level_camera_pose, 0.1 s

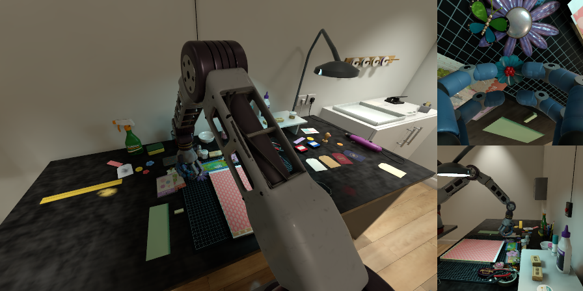R -137 552 543, 5 98 -20, 90 -13 -43, 26, tips 18 -21 131, 18 21 131, -18 15 129, -18 -15 129. Camera 1337, 0 56 83, 100 0 0
R466638386505598480590487457026t500500500i500500500m500500500r500500500

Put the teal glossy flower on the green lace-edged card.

R466636386505598480590487457011t500505498i500492497m500499500r500501500
